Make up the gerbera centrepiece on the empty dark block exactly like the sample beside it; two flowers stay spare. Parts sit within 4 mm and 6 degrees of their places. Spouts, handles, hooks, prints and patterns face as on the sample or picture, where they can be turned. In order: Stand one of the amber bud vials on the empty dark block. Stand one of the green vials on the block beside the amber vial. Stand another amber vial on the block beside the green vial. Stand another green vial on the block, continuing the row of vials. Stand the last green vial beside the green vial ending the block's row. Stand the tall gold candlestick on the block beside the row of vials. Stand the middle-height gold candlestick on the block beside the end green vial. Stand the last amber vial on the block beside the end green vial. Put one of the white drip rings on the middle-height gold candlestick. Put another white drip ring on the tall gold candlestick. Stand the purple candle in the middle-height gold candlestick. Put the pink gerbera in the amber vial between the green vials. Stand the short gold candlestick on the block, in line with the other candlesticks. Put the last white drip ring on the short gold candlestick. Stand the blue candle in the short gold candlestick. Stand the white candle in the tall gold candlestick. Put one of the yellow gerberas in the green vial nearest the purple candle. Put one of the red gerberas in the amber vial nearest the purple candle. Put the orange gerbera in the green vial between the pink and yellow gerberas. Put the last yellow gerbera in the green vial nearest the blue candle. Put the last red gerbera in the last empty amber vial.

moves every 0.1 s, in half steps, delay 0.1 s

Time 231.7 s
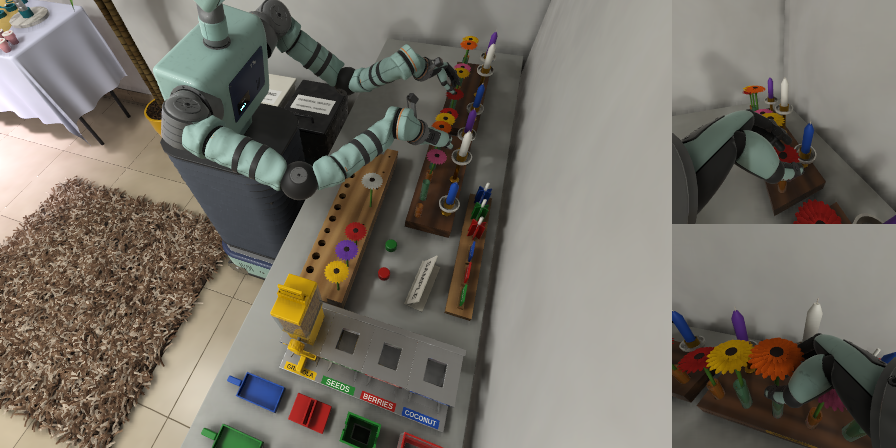C557 R563686440524576561589508455029t513518604i518559606m503559605e468660386 L581679489565570470459500409028t512481605i518440606m503440605e497691522

R487464475
R484452468
R484442463e492468466
R485438465
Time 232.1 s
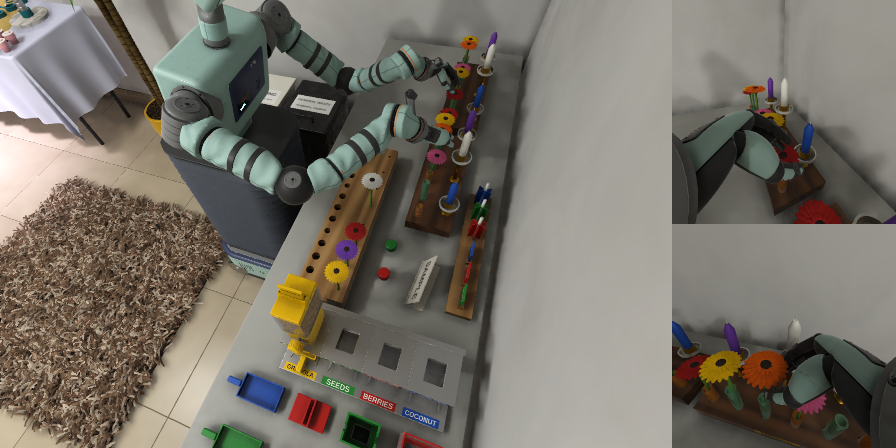C557 R561677434524576561589508455029t513519604i518560605m503560605e466655380 L581679489565570470459500409028t512481605i518440606m503440605e497691522

R485442471
R486468473
R490500476
R493524483
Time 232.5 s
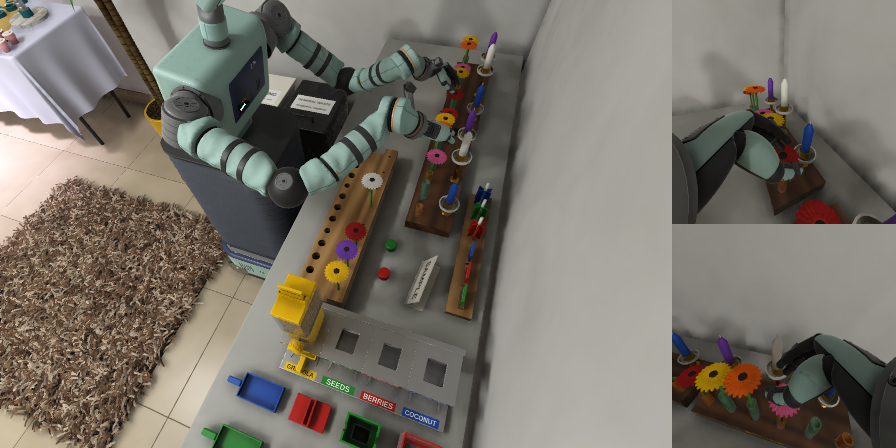C557 R558672427524576561589508455029t513519604i518560605m503560605e464652375 L581679489565570470459500409028t512481605i518440606m503440605e497691522

R495534493
R497524499
hold
R496498502
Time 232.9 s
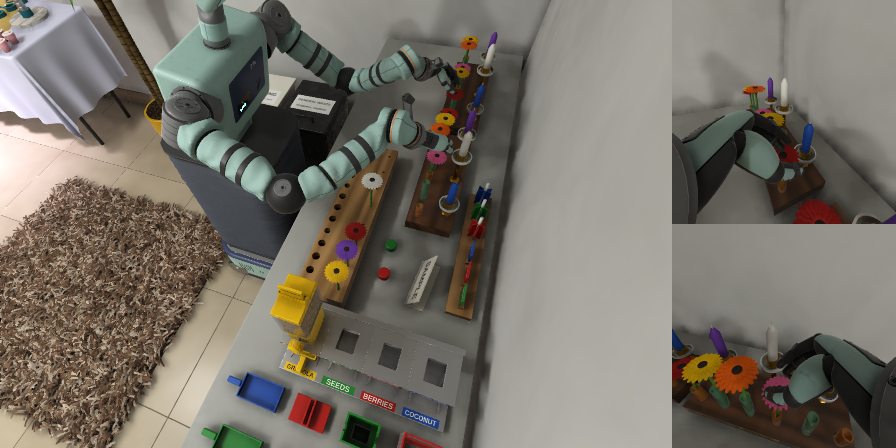C557 R558676427524576561589508455029t513519604i518560605m503560605e462655374 L581679489565570471459500409028t512481605i518440606m503440605e497691522

hold
R497496499 L498494501
R496482500499500498500e498496510 L497482499e480496463
R496462502e495484518 L496462500499500498500e457486427
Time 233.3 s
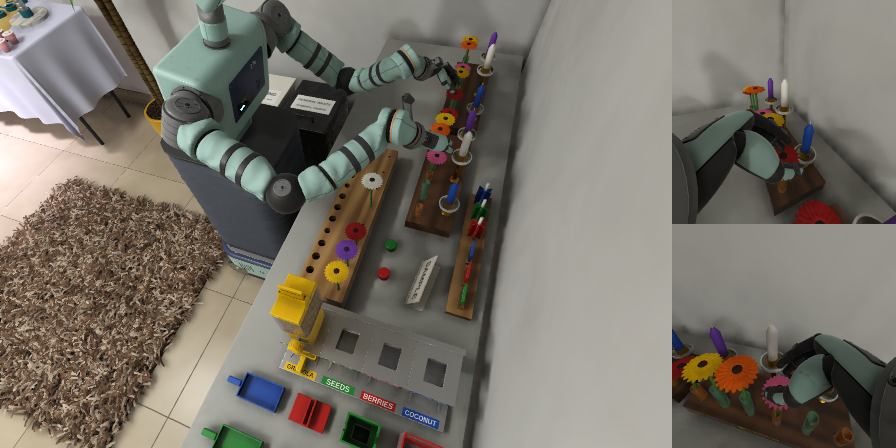C557 R558675427524576561589508455029t513519604i518560605m503560605e462655375 L581678489565570470459500409028t512481605i518440606m503440605e495691519

R494448501e493472525 L494448501e451464417
R494444501e494466527 L494444501e456448419
R496450502e494466527 L496450500e462442434
R500460500e493468525 L500462500e469442448
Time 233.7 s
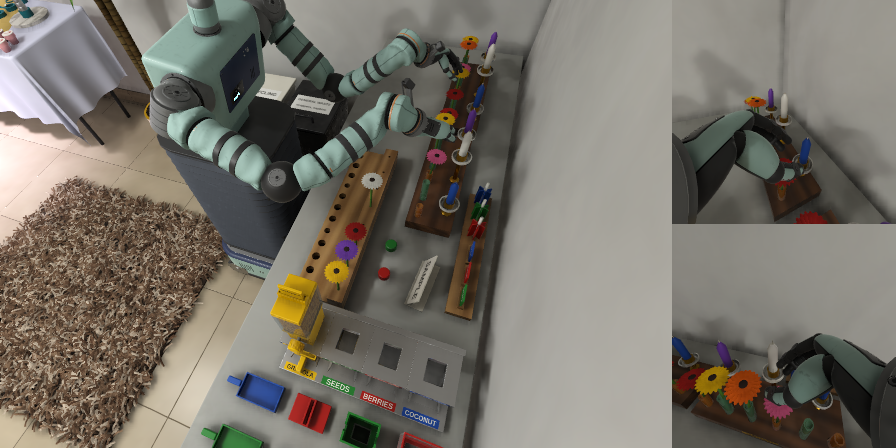C557 R557662427524576561589507455029t513519604i518560605m503560605e460647379 L580665489566569470459499409028t512481605i518440606m503440605e486681502

R502466499500500500500e493472525 L502466499e469440450
R501476502e494476527 L500474500e469440454
R498492501e495492524 L497492499e472456462
R498498501500500500500e499502513 L497500499e487478475
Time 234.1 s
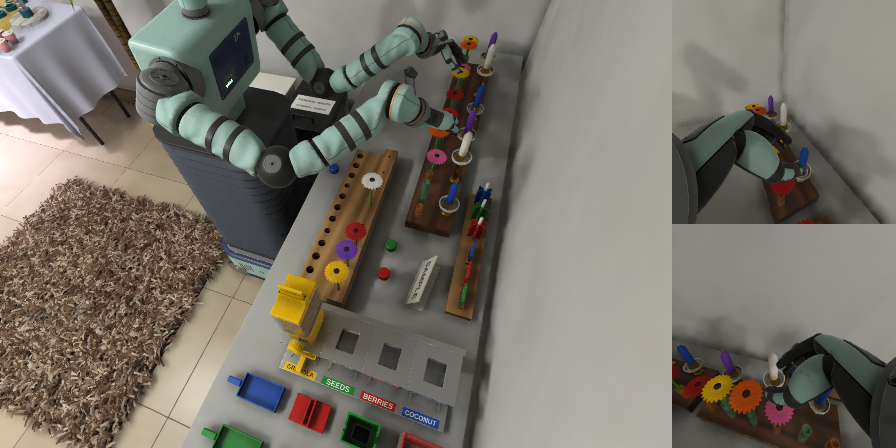C557 R558659427524576561589508456029t513519604i518560605m503560605e459643384 L580662489566569470459499409028t512481605i518440606m503440605e479670492

L499500498501500502500
R500496500 L500496500
hold
R495494498
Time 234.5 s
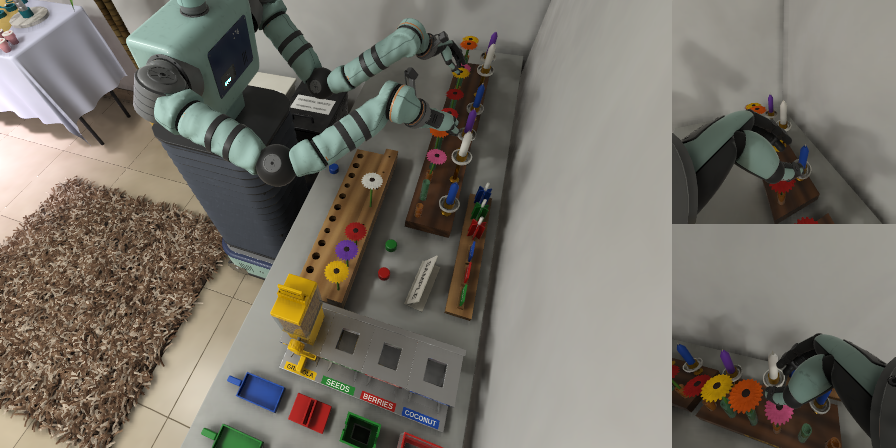C557 R558659427524576561589508455029t513519604i518560605m503560605e459643385 L581662489565570470459499409028t512481605i518440606m503440605e478669491

R481494486499508498500
R466494471499516498500
R450496454499524498500
R439498441499530498500
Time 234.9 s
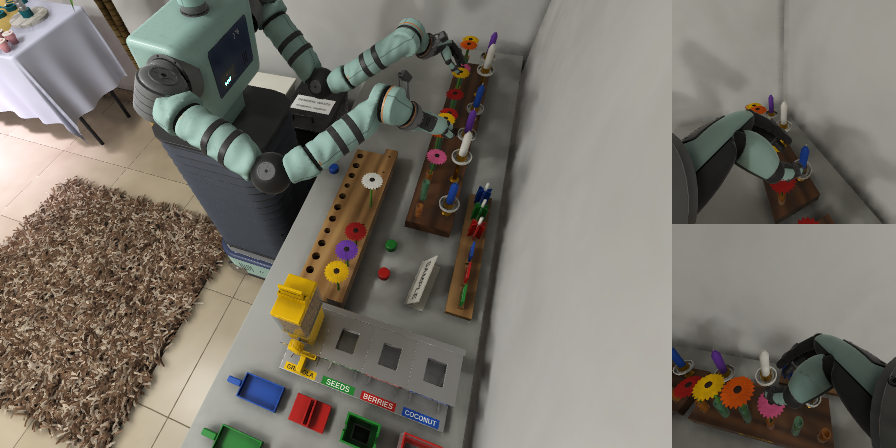C557 R552659420531576557584507446029t513519604i518560605m503560605e453646378 L581662489565570470459499409028t512481605i518440606m503440605e478669491

R433498436501534497500 L498496501
R429498433499534498500
R429498433499534498500
R430498435499536498500
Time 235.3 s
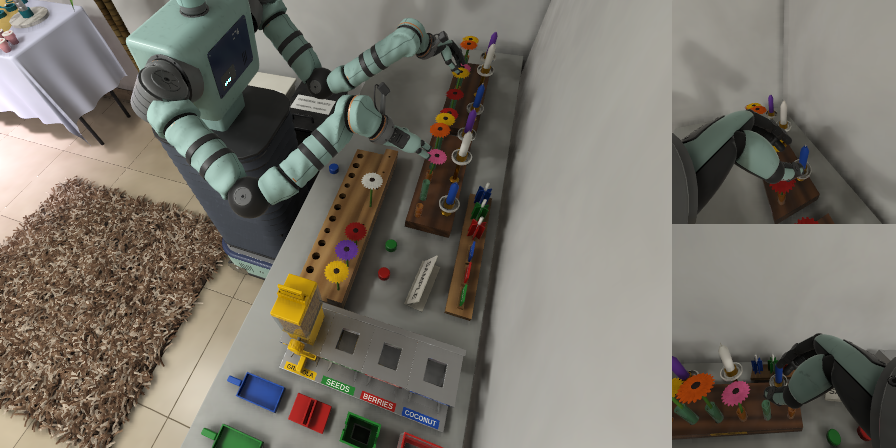C557 R536659403549575545564505424029t513519604i518560605m503560605e440652367 L581662489565570470459500409028t512481605i518440606m503440605e478669491

R430500435499536498500
R431500432499536498500
R431500432497536499500
R432500434497534499500
